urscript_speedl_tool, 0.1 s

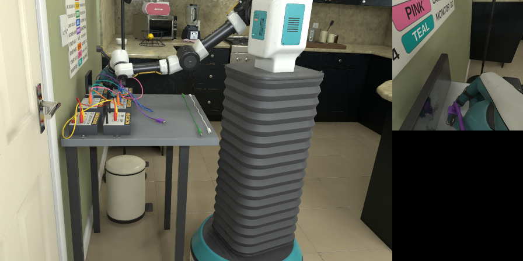R -465 417 1713, -60 80 -6, -6 4 100, 0, tips 15 38 124, 16 58 126, 6 45 63, -10 43 56, -22 42 51. Base. Camera 1338, 2 34 94, 100 -6 0

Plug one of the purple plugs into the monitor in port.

speedl(in_tool([-0.015, 0.004, 0.017, 0.00, 0.00, 0.00]), a=5)
rq_move(255)
set_thumb([0.000, 0.000, 0.000])
set_index([0.000, 0.000, 0.000])
set_middle([0.000, 0.000, 0.000])
set_ring([0.000, 0.000, 0.000])
set_little([0.000, 0.000, 0.000])
set_base([0.000, 0.000, 0.00])
